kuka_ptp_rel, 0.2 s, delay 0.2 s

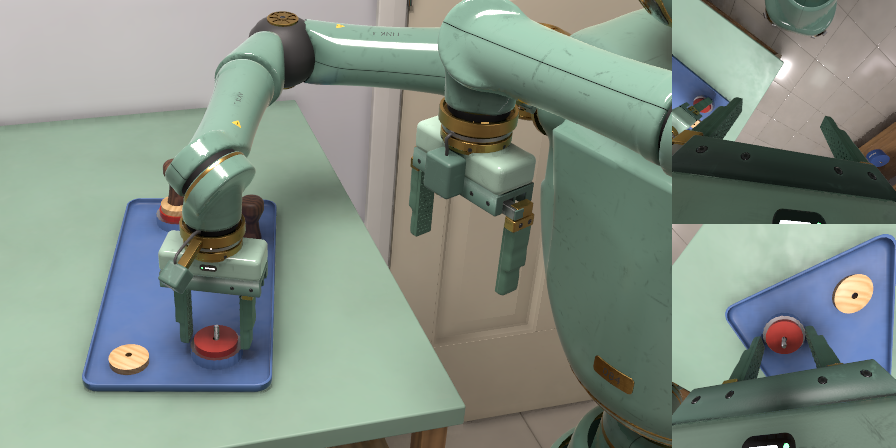R joints 104 48 -95 95 -122 104 -31, 548 -266 34, 0 0 -100, 71 -70 0, 59. L joints 135 8 -93 95 -92 108 -129, 411 -28 229, 0 0 -100, 0 100 0, 110. Torso joints 232. Base. Camera 1018 554 775, -52 -67 -53, -80 60 3

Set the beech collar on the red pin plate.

R: PTP_REL {A1 1.05, A2 -1.61, A3 0.52, A4 -5.34, A5 0.02, A6 2.01, A7 3.24}
R: GRIP(61.5)
